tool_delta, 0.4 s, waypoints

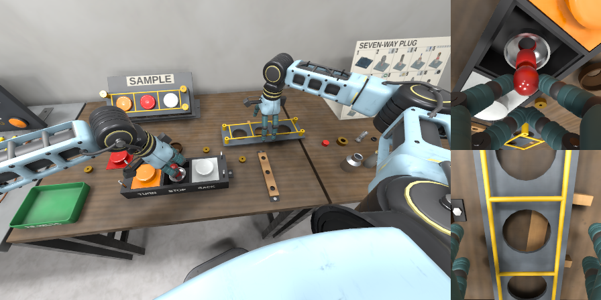R 149 466 467, 0 100 0, -13 0 99, 112, tips 19 -66 131, 19 66 131, -19 66 131, -19 -66 131. L -147 436 275, 29 93 24, -67 2 74, 16, tips 19 16 130, 19 -16 129, -19 -4 131, -19 5 131. Base. Camera 528, 0 80 60, 100 0 0

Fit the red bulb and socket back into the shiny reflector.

R500500500i500501500m500500500r500500500 L508502524501504499486t501465479i501548451m500546446r500454447 B500500500
